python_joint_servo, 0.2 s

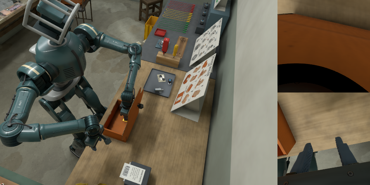R joints 105 57 -111 107 -84 80 -141, 441 -272 135, -1 1 -100, 15 -99 -1, 48. L joints 86 13 -108 85 88 -72 81, 454 19 21, -1 1 -100, 14 -99 -1, 37. Torso joints 380. Base. Camera 804 -584 1100, -27 58 -77, 88 47 5
right.servo_j([1.827, 0.995, -1.935, 1.860, -1.464, 1.392, -2.463])
right.gripper.move(0.048)
left.servo_j([1.501, 0.232, -1.885, 1.492, 1.533, -1.250, 1.412])
left.gripper.move(0.037)
torso.move(0.380)
base.move(0.000, 0.000, 0.000)

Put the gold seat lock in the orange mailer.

right.servo_j([1.826, 0.995, -1.935, 1.860, -1.464, 1.391, -2.464])
left.servo_j([1.496, 0.231, -1.888, 1.485, 1.531, -1.247, 1.407])
left.gripper.move(0.048)
